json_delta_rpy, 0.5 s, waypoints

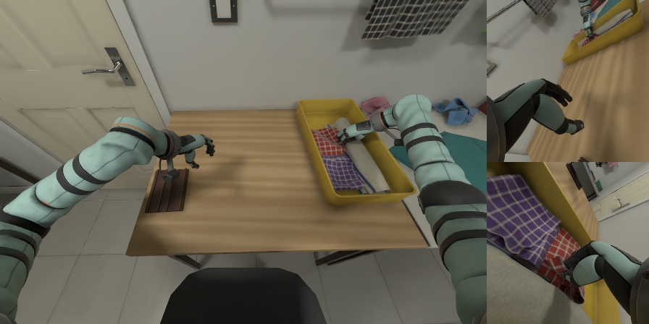R 602 -388 51, 21 -5 -98, 14 99 -2, 0, tips 10 40 101, 17 44 104, 3 49 105. L 446 112 153, 10 -9 -99, -77 63 -13, 40, tips 13 -13 104, 18 -66 105, 3 -66 105. Base. Head 0 46. Camera 144 -1 550, 59 0 -81, 0 -100 0

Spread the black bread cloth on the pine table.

{"right": {"position": {"x": -2.0, "y": -8.0, "z": 4.0}, "rotation": {"roll": -17.7, "pitch": 1.5, "yaw": -4.2}, "grip": 0.22, "thumb": {"thumb_x": 3.2, "thumb_y": -17.1, "thumb_z": 3.5}, "index": {"index_x": 0.0, "index_y": 10.3, "index_z": 1.6}, "middle": {"middle_x": 0.4, "middle_y": 6.0, "middle_z": -0.1}}, "left": {"position": {"x": -0.1, "y": 0.5, "z": 0.0}, "rotation": {"roll": -0.1, "pitch": 0.1, "yaw": -0.1}, "grip": 0.49, "thumb": {"thumb_x": 0.0, "thumb_y": 0.2, "thumb_z": 0.0}, "index": {"index_x": 0.0, "index_y": 0.7, "index_z": 0.0}, "middle": {"middle_x": 0.0, "middle_y": -0.4, "middle_z": 0.0}}, "base": {"forward": -0.3, "left": -0.3, "turn_left": 0.0}}
